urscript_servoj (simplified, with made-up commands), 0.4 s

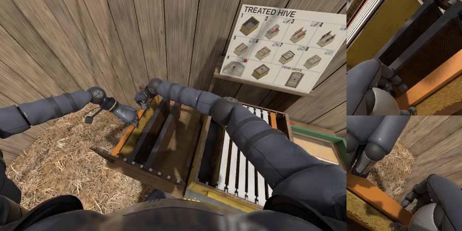R joints 67 -5 -84 53 68 -45 -15, 598 170 240, 14 -5 -99, 35 94 0, 16, tips 15 25 124, 15 69 125, 6 43 74, -10 40 66, -21 39 60. L joints 70 57 -93 94 117 -57 -91, 468 218 241, 13 -5 -99, 34 94 0, 16, tips 15 -25 124, 15 -69 125, 6 -44 74, -10 -41 66, -22 -39 59. Torso joints 674. Base. Head 0 54. Camera 123 1 807, 58 0 -81, 0 -100 0
right: servoj([1.1770, -0.0939, -1.4665, 0.9166, 1.1837, -0.7861, -0.2561])
right: rq_move(213)
right: set_thumb([0.015, 0.025, 0.124])
right: set_index([0.015, 0.069, 0.125])
right: set_middle([0.006, 0.043, 0.074])
right: set_ring([-0.010, 0.040, 0.066])
right: set_little([-0.021, 0.039, 0.060])
left: servoj([1.2270, 0.9973, -1.6236, 1.6460, 2.0344, -0.9989, -1.5809])
left: rq_move(211)
left: set_thumb([0.015, -0.025, 0.124])
left: set_index([0.015, -0.069, 0.125])
left: set_middle([0.006, -0.044, 0.074])
left: set_ring([-0.010, -0.041, 0.066])
left: set_little([-0.022, -0.039, 0.059])
set_torso([0.674])
set_base([0.000, 0.000, 0.0000])
set_head([0.0009, 0.9477])

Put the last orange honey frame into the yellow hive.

right: servoj([1.1771, -0.0967, -1.4799, 0.9055, 1.1992, -0.7721, -0.2665])
right: rq_move(223)
right: set_thumb([0.015, 0.029, 0.124])
right: set_index([0.015, 0.066, 0.125])
right: set_middle([0.006, 0.043, 0.075])
right: set_ring([-0.010, 0.041, 0.065])
left: servoj([1.2183, 0.9934, -1.6249, 1.6383, 2.0336, -0.9930, -1.5888])
left: rq_move(223)
left: set_thumb([0.014, -0.029, 0.124])
left: set_index([0.015, -0.065, 0.125])
left: set_little([-0.021, -0.040, 0.059])
set_base([0.000, 0.000, -0.0002])
